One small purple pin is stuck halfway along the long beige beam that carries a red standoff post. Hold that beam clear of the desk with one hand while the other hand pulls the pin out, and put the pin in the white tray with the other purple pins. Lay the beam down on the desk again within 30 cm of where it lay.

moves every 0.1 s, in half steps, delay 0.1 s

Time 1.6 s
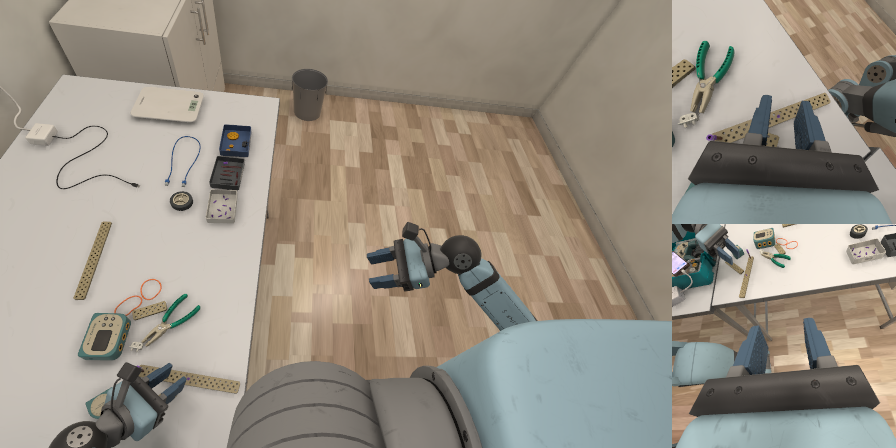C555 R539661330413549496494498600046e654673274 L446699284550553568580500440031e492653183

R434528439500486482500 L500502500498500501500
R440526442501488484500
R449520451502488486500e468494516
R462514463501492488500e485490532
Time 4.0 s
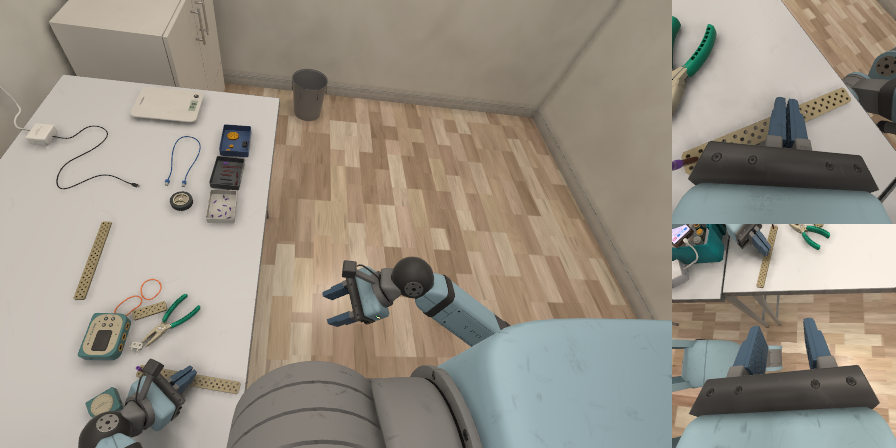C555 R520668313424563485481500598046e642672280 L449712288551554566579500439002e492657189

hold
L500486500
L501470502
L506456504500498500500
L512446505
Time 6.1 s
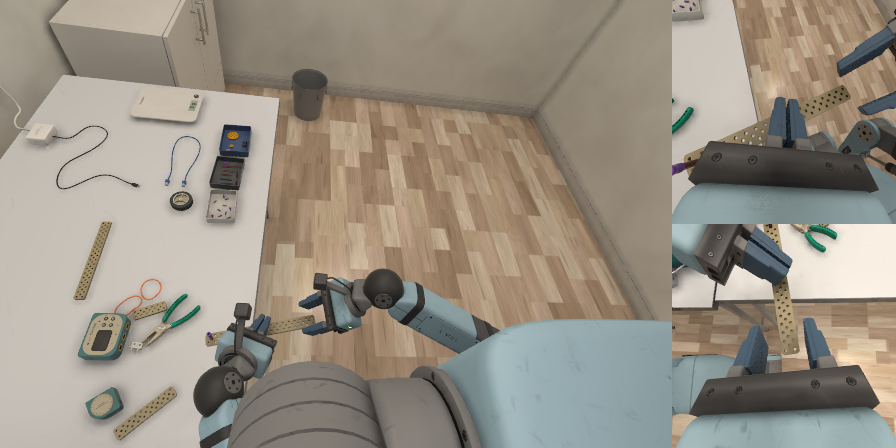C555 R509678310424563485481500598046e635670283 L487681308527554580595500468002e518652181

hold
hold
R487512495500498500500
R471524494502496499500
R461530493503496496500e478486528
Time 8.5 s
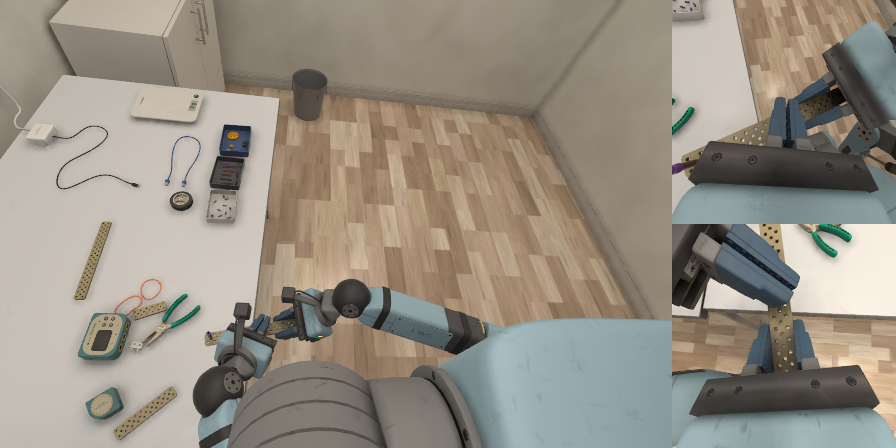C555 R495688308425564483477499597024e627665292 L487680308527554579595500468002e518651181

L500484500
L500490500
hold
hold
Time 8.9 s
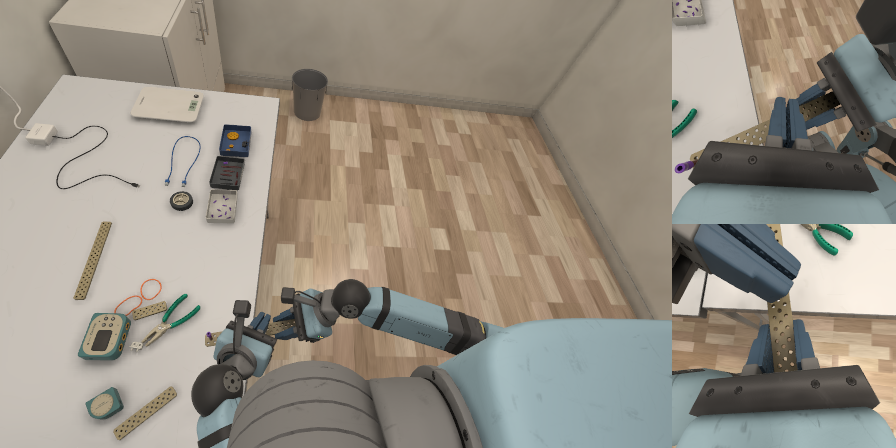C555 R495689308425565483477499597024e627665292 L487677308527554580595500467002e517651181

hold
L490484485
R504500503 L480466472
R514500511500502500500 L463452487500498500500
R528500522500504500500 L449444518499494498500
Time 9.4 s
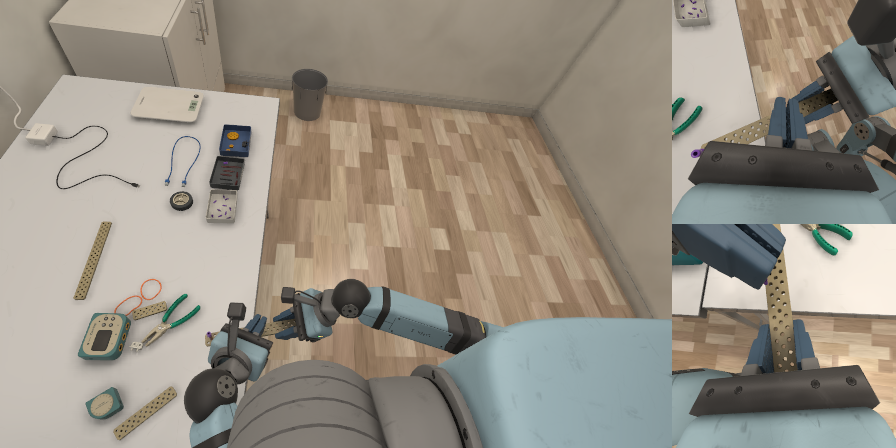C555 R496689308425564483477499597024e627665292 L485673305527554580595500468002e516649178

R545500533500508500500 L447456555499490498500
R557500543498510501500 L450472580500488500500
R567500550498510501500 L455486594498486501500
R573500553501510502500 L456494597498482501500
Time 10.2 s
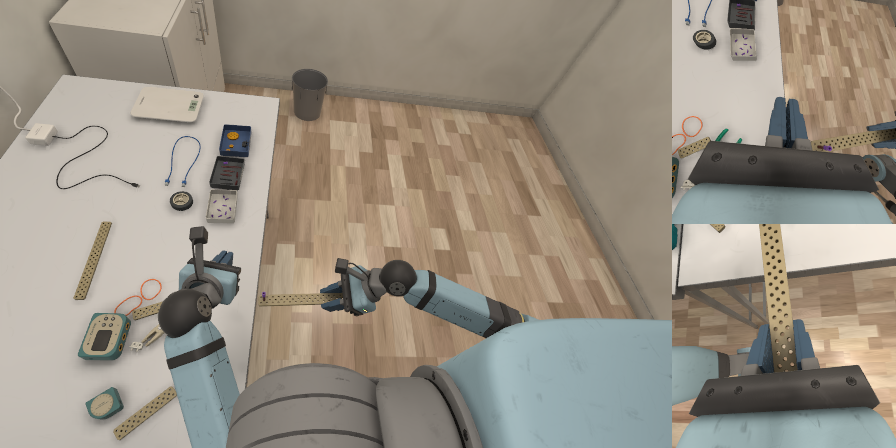C555 R522689327423564494491499600024e651666295 L465663338512555583599499487002e501671215

R577500556500512500500 L468518598498478501500
R574500555498512501500 L470520597498478501500
R568502551498510501500 L470524597498478501500e543508619
R561502546501510502500 L472530596498480501500e548502617
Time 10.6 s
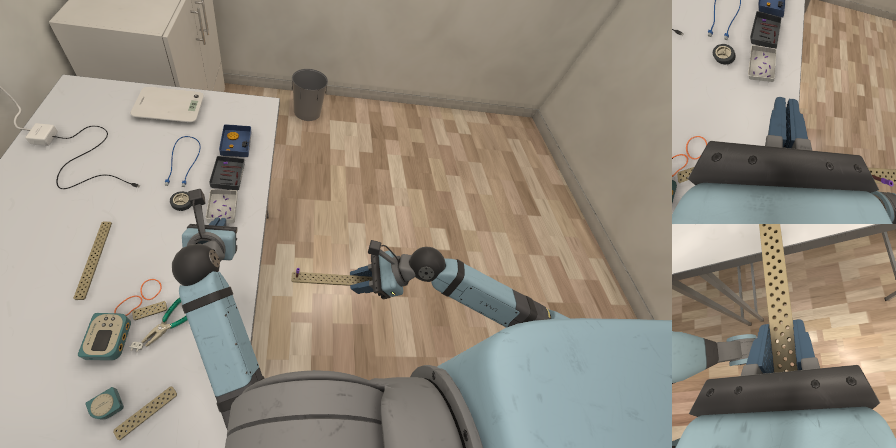C555 R537689338423564499499500600024e665665295 L458666357500556583600499501002e504676240

R549500536501508502500 L473534596498480501500e517496594
R537500524500506500500 L474538593500480500500e499492580
R518500514 L473544589500480500500e505488578
R504500505 L475550586498482501500e526482590
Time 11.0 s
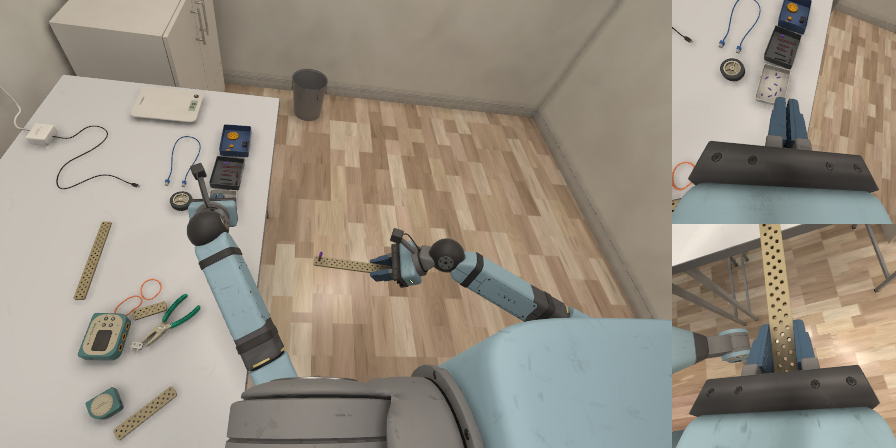C555 R550689347422563504505500600024e673663295 L452673379487557581599499516002e508675262

L478560582498484501500e549472601
L483570575498484501500e539472588
L487578560498486501500e517476563
L490580543499490503500e518476556
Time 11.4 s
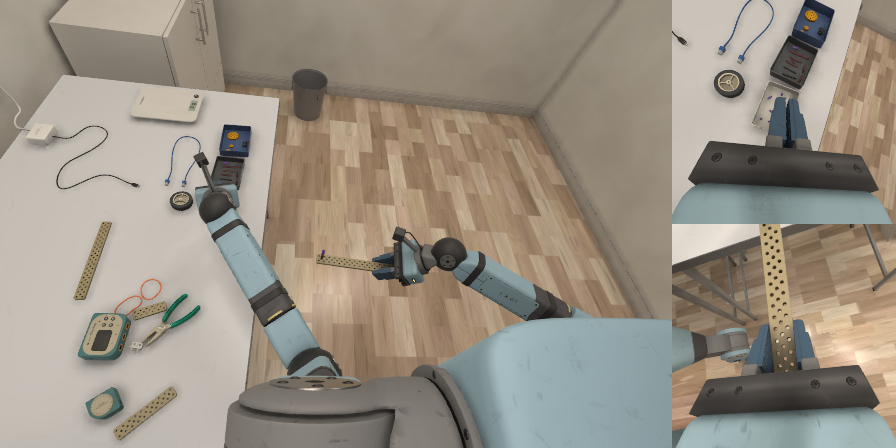C555 R551689348422563505506500600024e673663295 L445686400475557578595499531002e514670283

L497572526501494502500e516484537
L504558512e503494514
L501532502e496500502
Le497500499
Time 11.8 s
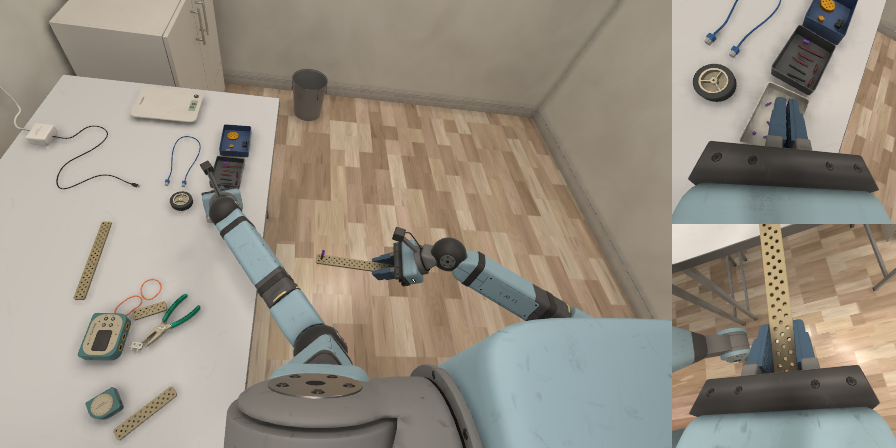C555 R551689348422563505506500600024e673663295 L444701407471557577593500536002e516666291

L501502497
hold
hold
hold
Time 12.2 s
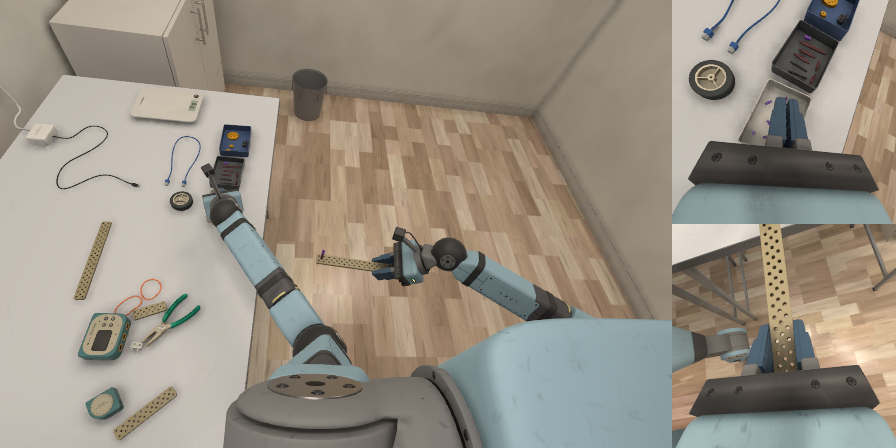C555 R551689348422563505506500600024e673663295 L444702407471557577593500536002e516666291

L495514507497500499500
L488528512497498499500
L490534512
L498532505
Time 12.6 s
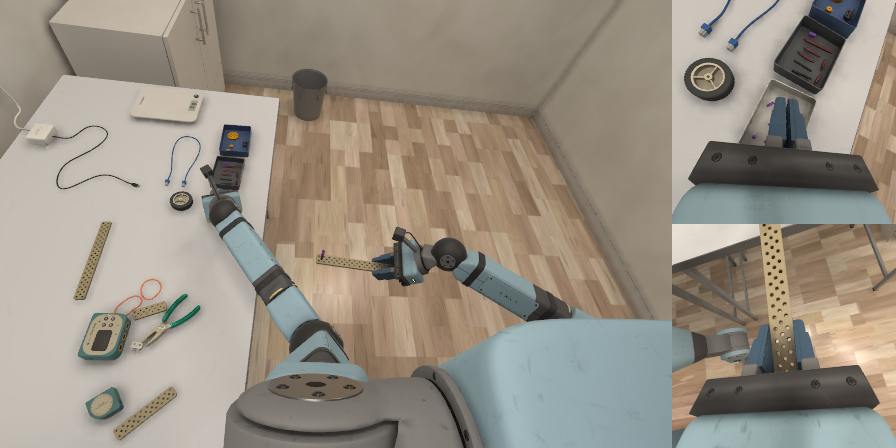C555 R551689348422563505506500600024e673663295 L442707409470558576593500536002e514666293

L500524500
L499516498500500500512
L500510500
hold
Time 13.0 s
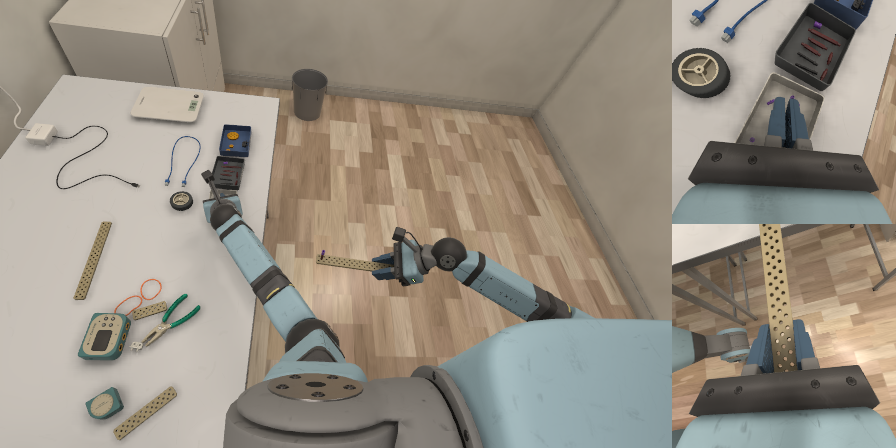C555 R551689348422563505506500600024e673663295 L442711409470558576593500537014e512665293

hold
hold
hold
hold
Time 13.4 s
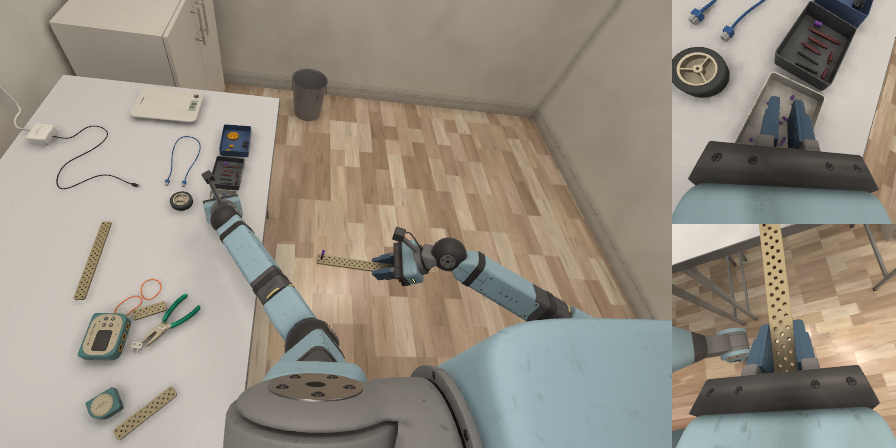C555 R551689348422563505506500600024e673663295 L442712409470558576593500536014e512665293

hold
hold
hold
hold
L505478496e510504493
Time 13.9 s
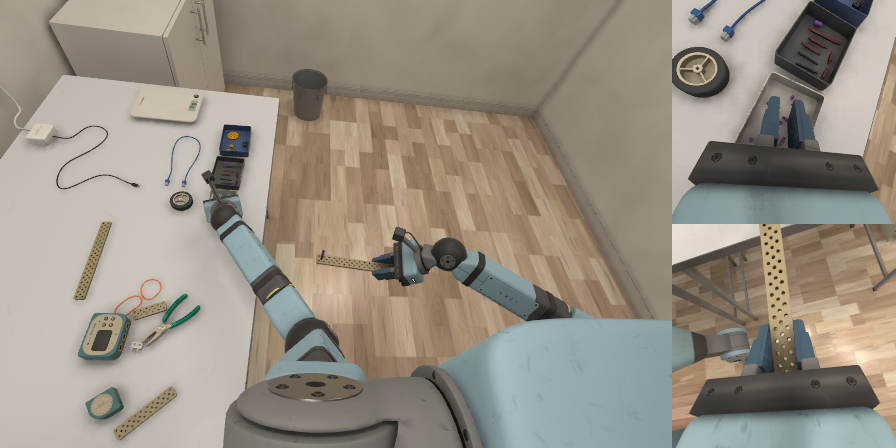C555 R551689348422563505506500600024e673663295 L442712409470558576593500536014e512665293

L510458493e516506488
L506468495e497508481
L502490499e470512475
Le456514470
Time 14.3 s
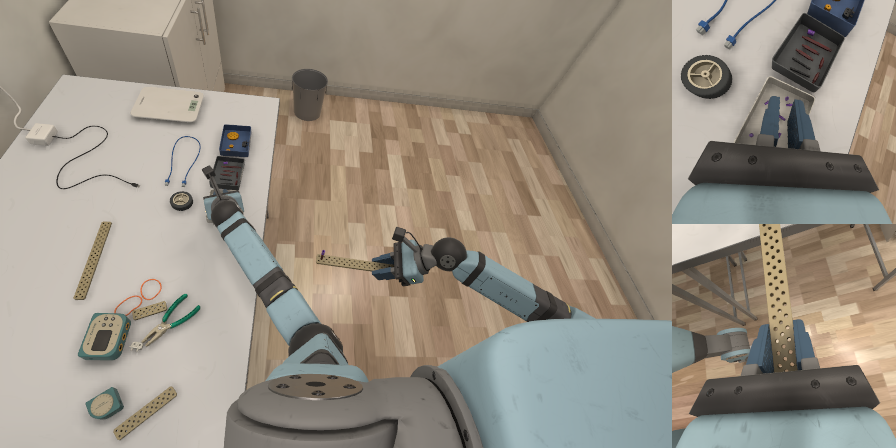C555 R551689348422563505506500600024e673663295 L444706408470558576593500537014e513667291

L500502500500500500527e455512471
L511486490498504501500e461514461
L531460481496510502500e482516455
L544448472494518505500e493516450
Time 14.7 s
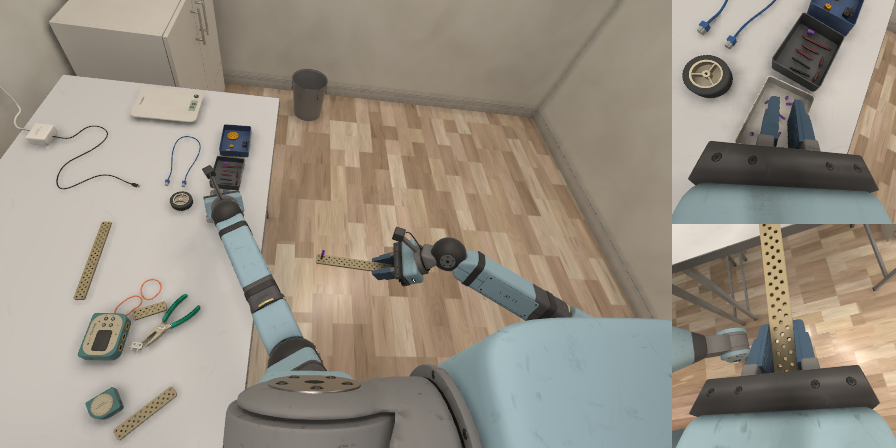C555 R551689348422563505506500600024e673663295 L445705407471558576593501536020e504670284

L549448467490528507500
L550456466488532508500
L551464468488534508500
L548468470488534508500
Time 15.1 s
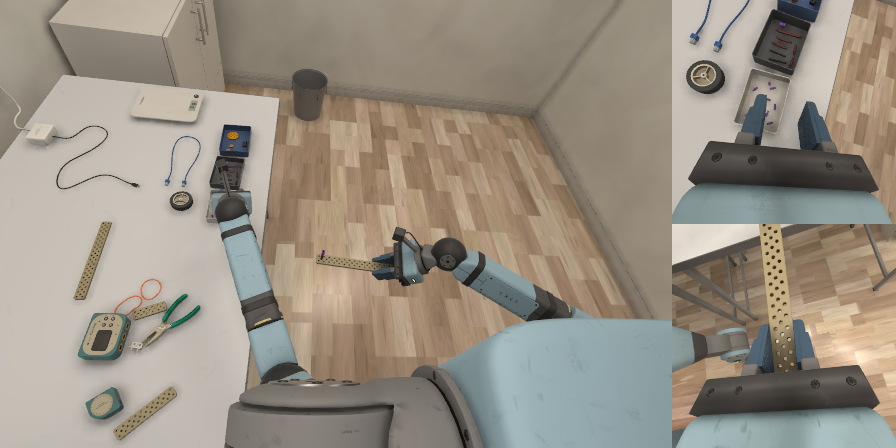C555 R551689348422563505506500600024e673663295 L455694400481562576598507518041e501673273

L544472472488534508500e459504467
L541474471488534508500e455502471
L540476472488534508500e457500476
L540478473488534508500
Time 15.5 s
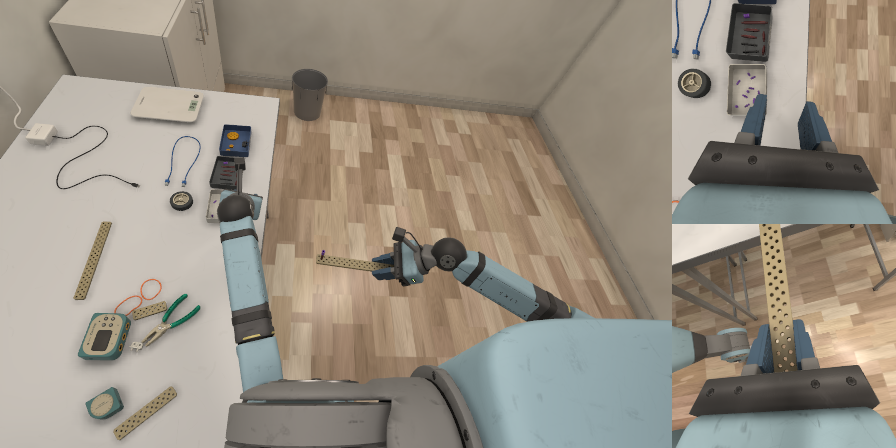C555 R551689348422563505506500600024e673663295 L464688394494568573599514495041e493674265

L540480472488534508500
L538480473487534509500
L538480473487534509500
L536482473487534506500
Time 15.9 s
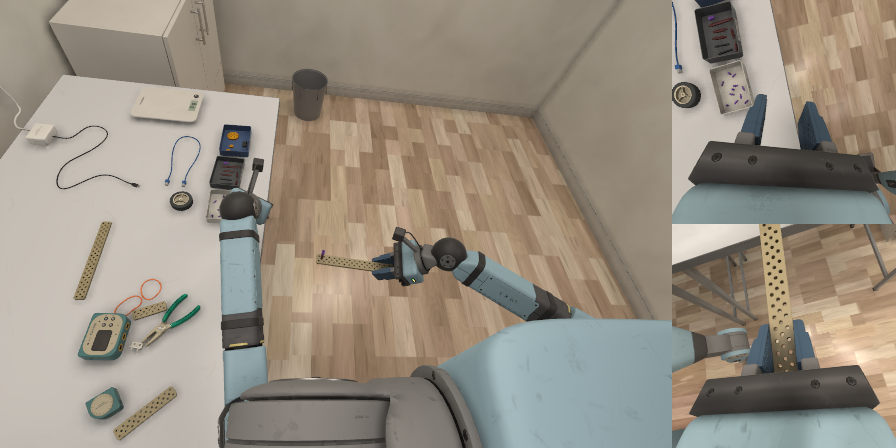C555 R551689348422563505506500600024e673663295 L474683387509575565592519466041e485673261

L536482473487534506500
L536482473488534508500e460488500
L536484473488534508500
L537484471487534509500
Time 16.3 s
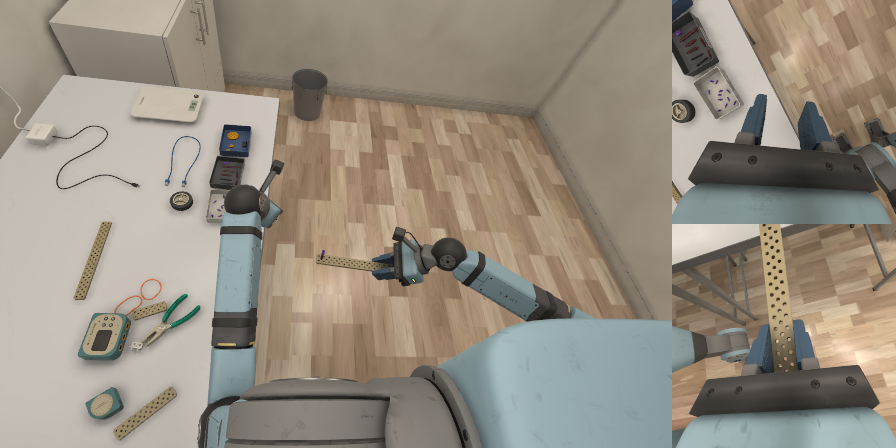C555 R551689348422563505506500600024e673663295 L482679380519582554579520442041e478671260

L537484471487534509500
L537482471488534508500
L537484471488534508500
L539484470488534508500
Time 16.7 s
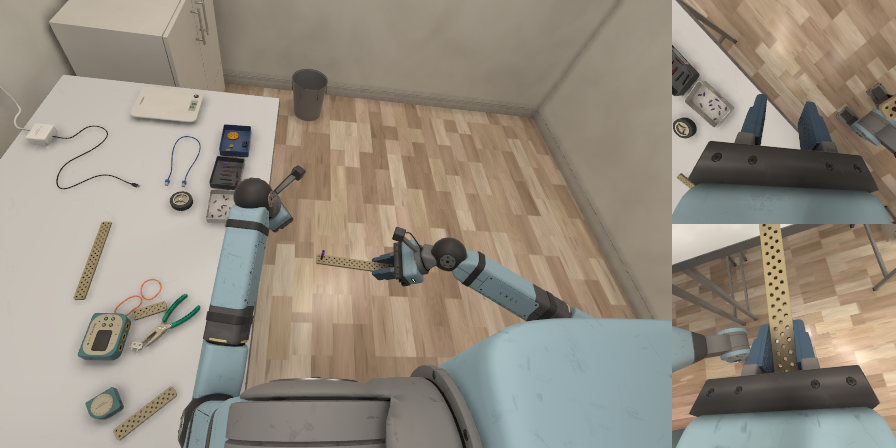C555 R551689348422563505506500600024e673663295 L491675374526588540560518422041e471669262

L539486470487532509500
L540486469487532509500
L541484466487534506500
L542486464487534506500
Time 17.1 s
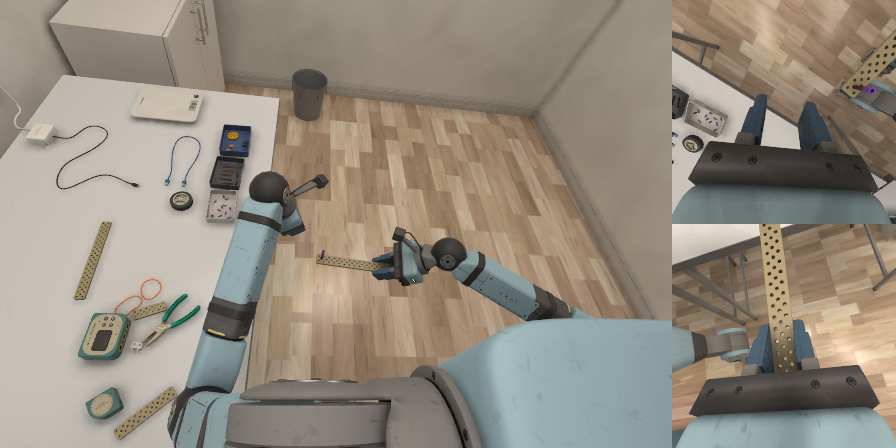C555 R551689348422563505506500600024e673663295 L499672367527593526540514409041e467667265

L547486464488532508500e477486522
L552488461487532509500e458476527
L554490456487532509500e449468532
L549500460489528505500e452468530
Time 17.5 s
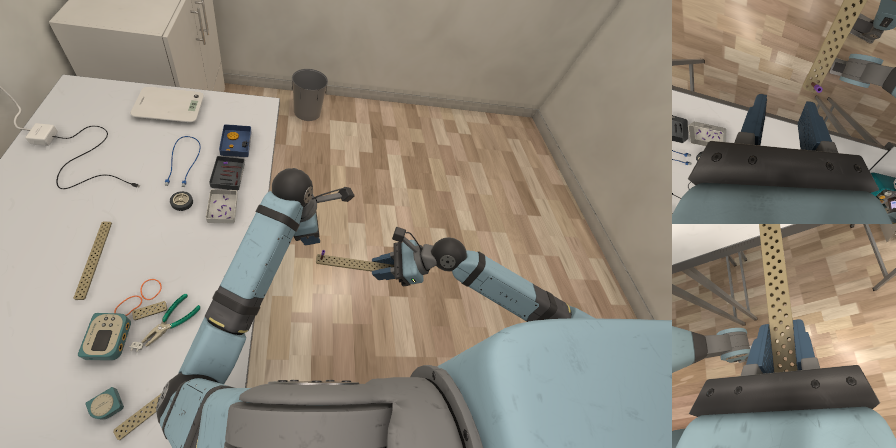C555 R551689348422563505506500600024e673663295 L510669358526596509512506401041e462664270

L541512466491522504500e464474522
L527514478495514503500e478484515
L512506492e492492506
hold
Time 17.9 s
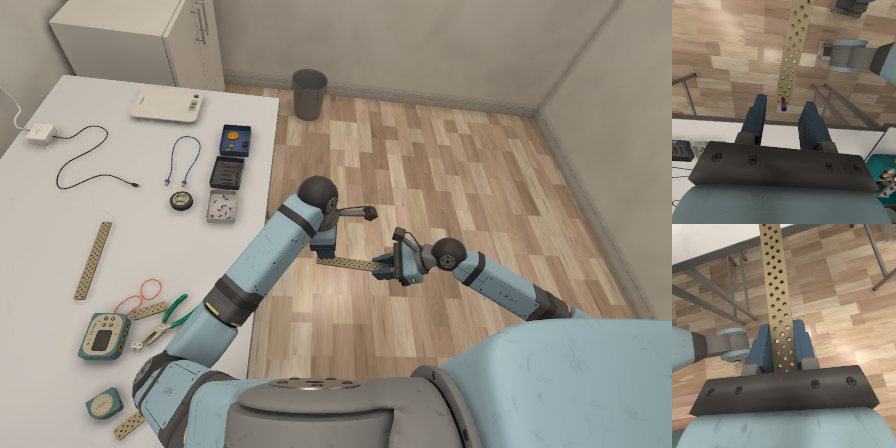C555 R551689348422563505506500600024e673663295 L519671351522598498495500400041e454658275

L500500500499500498500
L500500500
hold
L500510500e490494503
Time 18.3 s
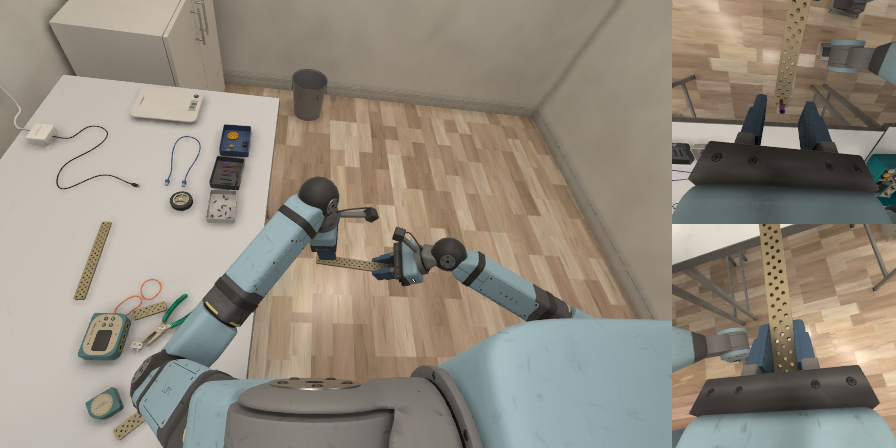C555 R551689348422563505506500600024e673663295 L520671350522597498494499400041e454658275

L502524499498500501500e478486504
L502536499e480486501
L500542500498502501500
L499540498
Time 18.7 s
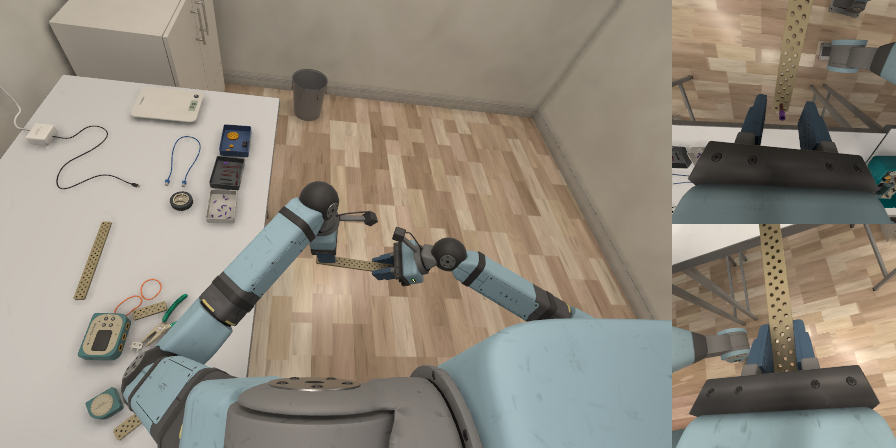C555 R551689348422563505506500600024e673663295 L520675350522598497494498400041e451656275

L500534500
L500526500
L502518499
L500510500
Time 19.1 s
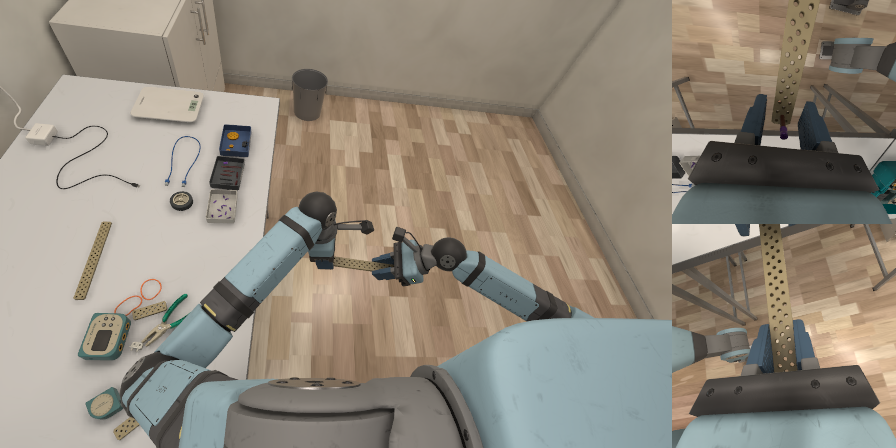C555 R551689348422563505506500600024e673663295 L520683350522598496493497400041e451657273

L500504500
hold
L500500500500500500460
hold
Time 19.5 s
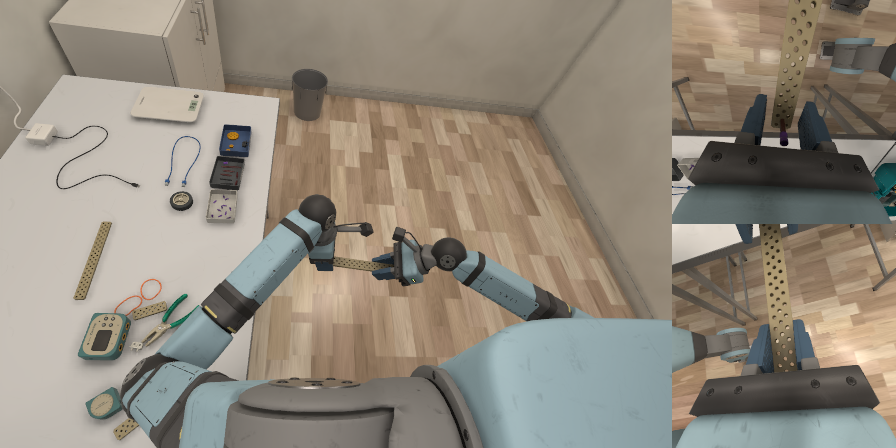C555 R551689348422563505506500600024e673663295 L520685350522598496493498400041e451657273

hold
hold
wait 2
R500500500500500500522
hold
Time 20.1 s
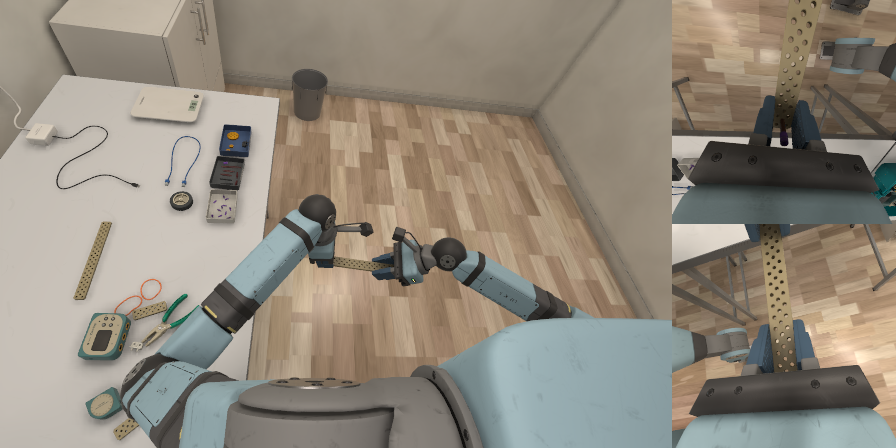C555 R551689348422563505506500600024e673663295 L520685350522598496493498400024e451657273

hold
hold
hold
hold
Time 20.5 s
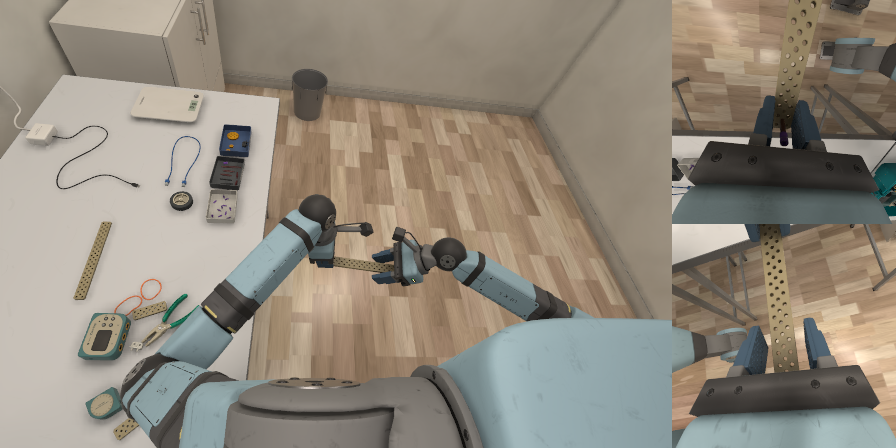C555 R551689348422563505506500600046e673663295 L520685350521598496493498400024e451657273

R504498500
R522486496
R544472490
R565464477
R577464462 L498498496
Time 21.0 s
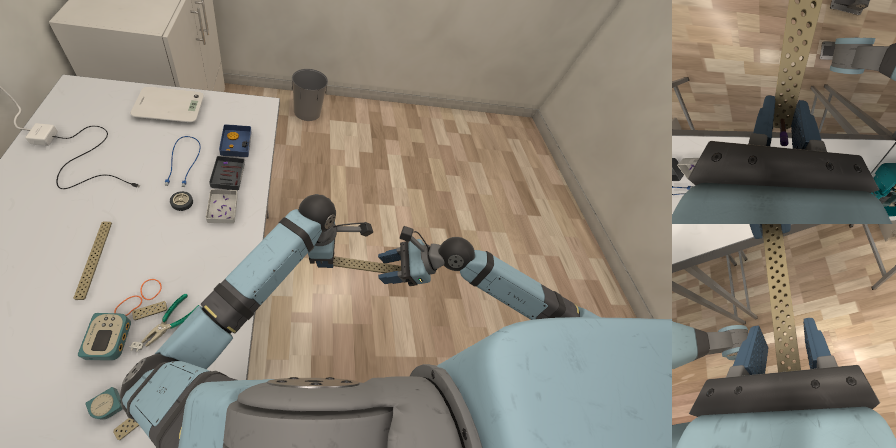C555 R556685347422563505507500600046e678662294 L520685350522598496493498400024e451657273

R581470451 L484498490500502500500
R577478444 L468500485501504502500
R566486448 L458502474500508500500
R549492458 L449502469499510498500
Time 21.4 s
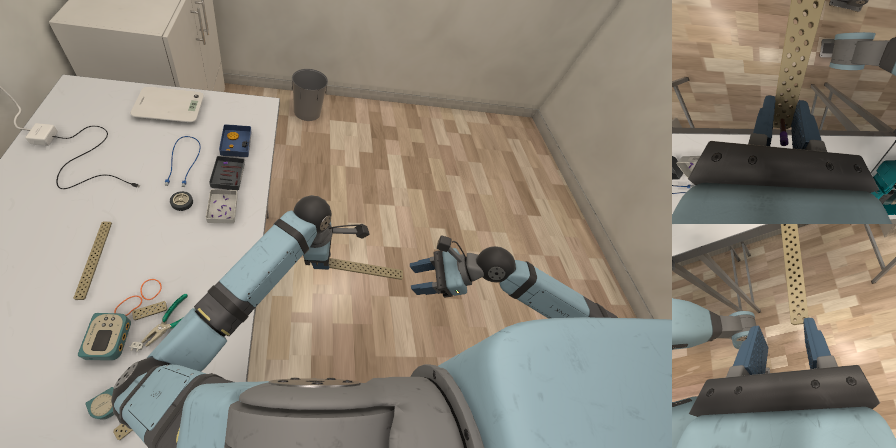C555 R574679337423563505507500600046e696658285 L516684348521598496491498400024e448656270

R526498476 L438502464499514498500
L428504457500518500500
L422504454500522500500
L417504449499524498500
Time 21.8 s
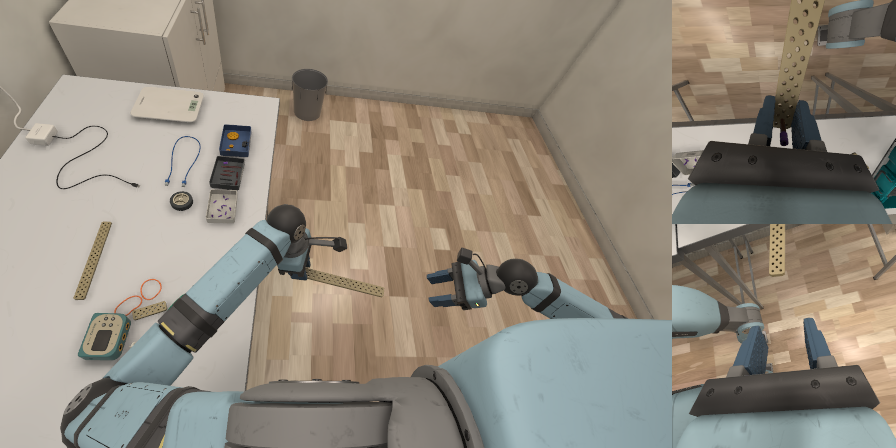C555 R580678331422563505506500600046e704655280 L503685340521598494480498402024e436649261

L414506448499526498500
R500500500 L413508449500530500500
L413510449500530500500
L414512448499530498500
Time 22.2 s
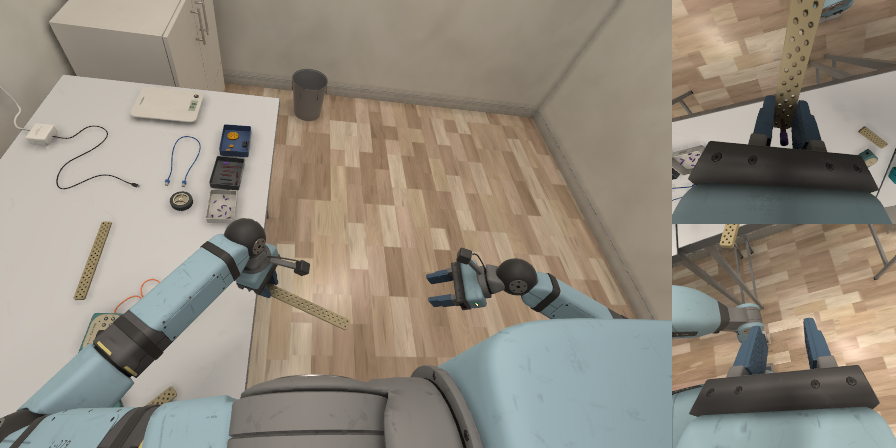C555 R580678331422563505506500600046e704655280 L484686329520597489460498408024e422634249

L415514450499530498500e447408466
L414518451500530500500
L415522450500528500500
L417526449500526500500
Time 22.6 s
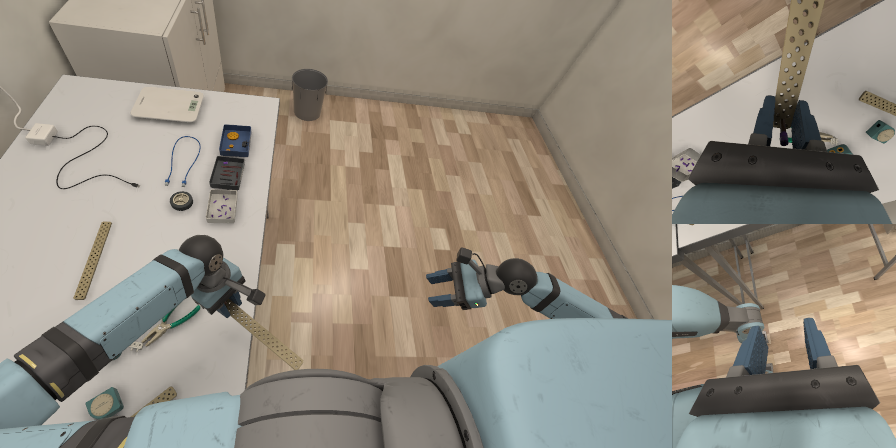C555 R580678331422563505506500600046e704655280 L464690318518597485440499420024e410614241

L418534451500524500500
L422540456500522500500
L432550462500520500500
L445556469500514500500
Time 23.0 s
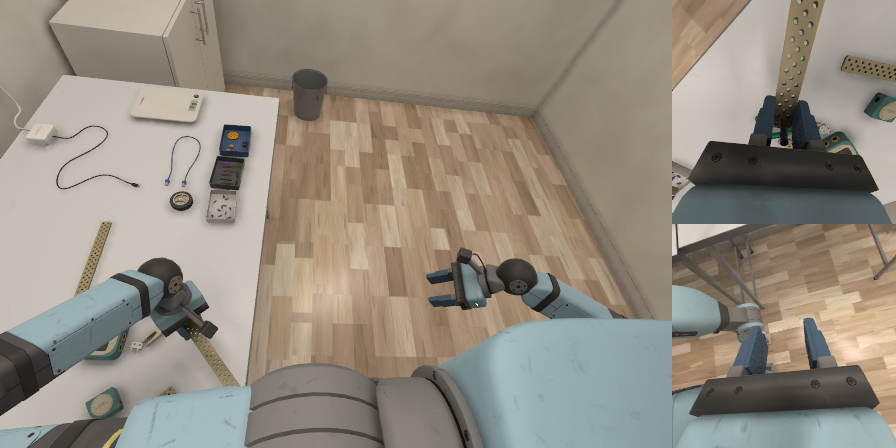C555 R580678331422563505506500600046e704655280 L446697307516597482426499433024e405598238

L462558476500508500500
L477554485500504500500
L488548493
L495540498
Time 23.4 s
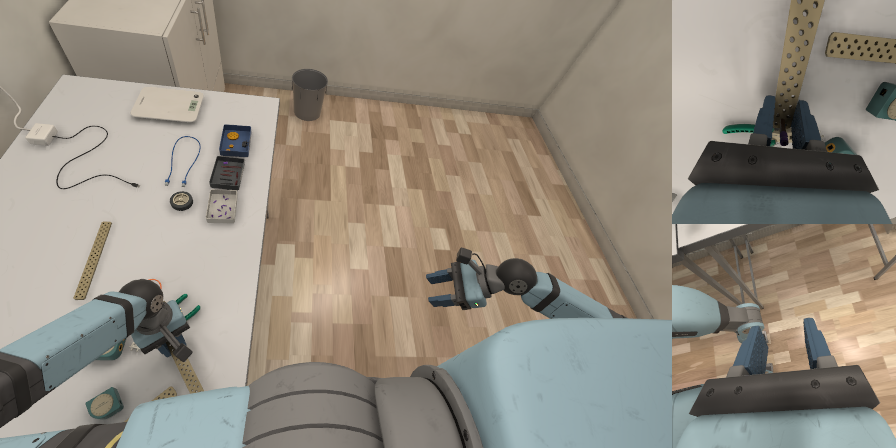C555 R580678331422563505506500600046e704655280 L437710302515597481421500439024e406602236

L499528498
L500518500500500500517
L500508500
hold
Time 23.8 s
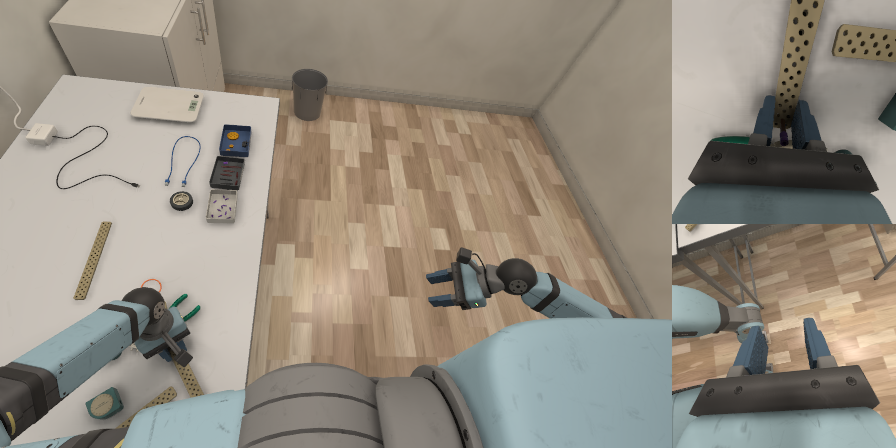C555 R580678331422563505506500600046e704655280 L436716301515597481421500439024e409609235

hold
hold
hold
L500482500
L502462499
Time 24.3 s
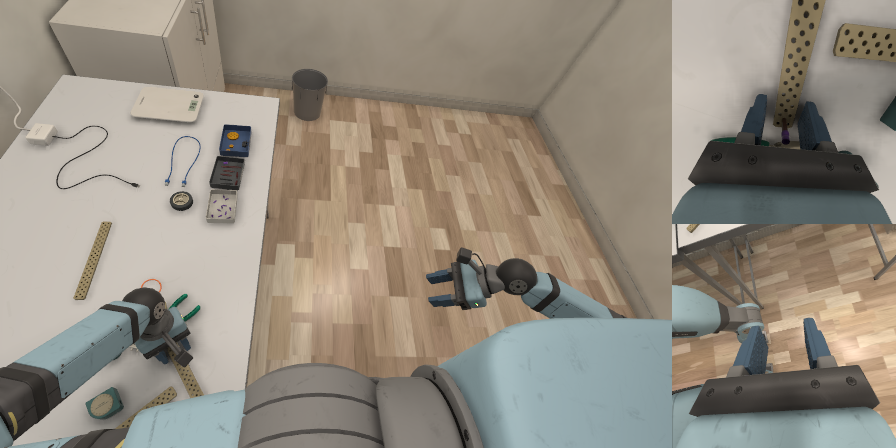C555 R580678331422563505506500600046e704655280 L436717301515597481421500439041e409609235

L503444496
L505432496
L511428490
L518430487
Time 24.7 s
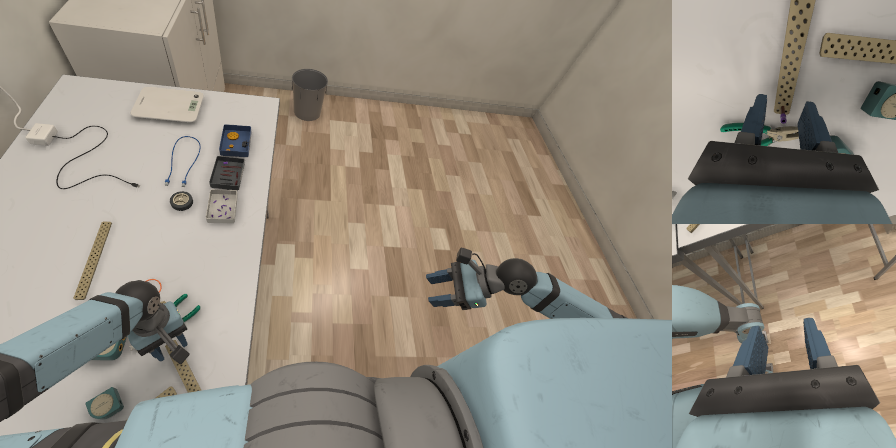C555 R580678331422563505506500600046e704655280 L437705301515597481421500439041e404596237

L523444484
L525460483e496396582
L516478488e501438553
Le502480521
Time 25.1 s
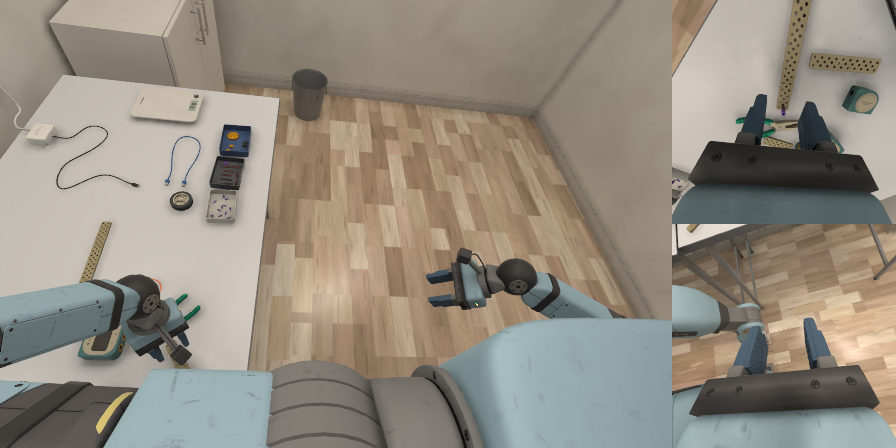C555 R580678331422563505506500600046e704655280 L442692297514597481421500439041e401570252

hold
hold
hold
hold
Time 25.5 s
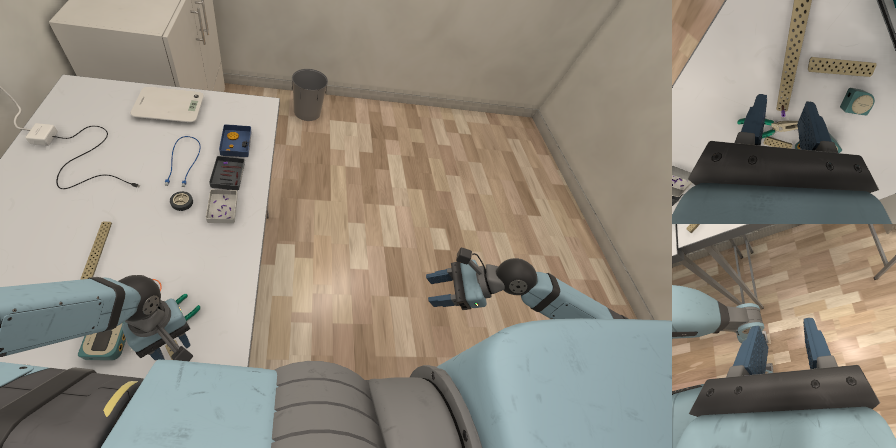C555 R580678331422563505506500600046e704655280 L442692296515597481421500439041e401567255

L500500500
hold
hold
hold
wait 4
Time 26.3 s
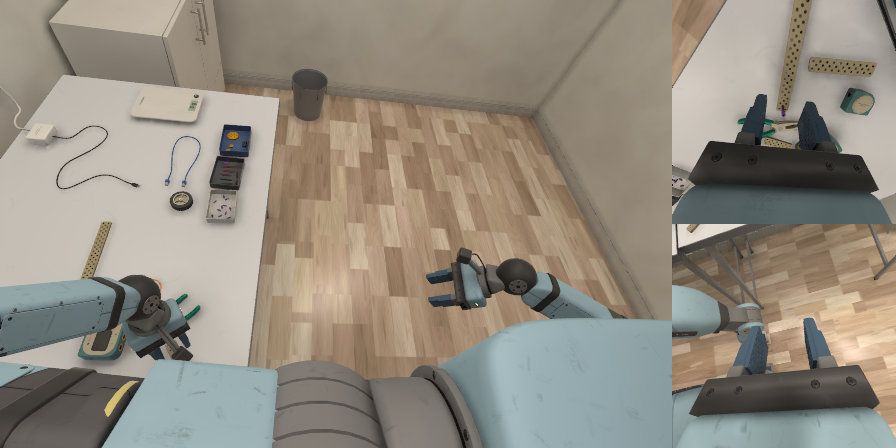C555 R580678331422563505506500600046e704655280 L442692297515597481421500439041e401567255

hold
hold
hold
hold
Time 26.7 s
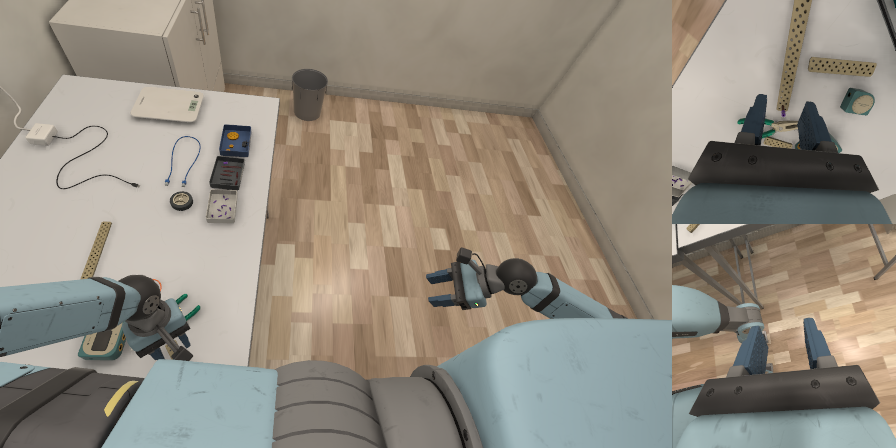C555 R580678331422563505506500600046e704655280 L442692297515597481421500439041e401567255

done
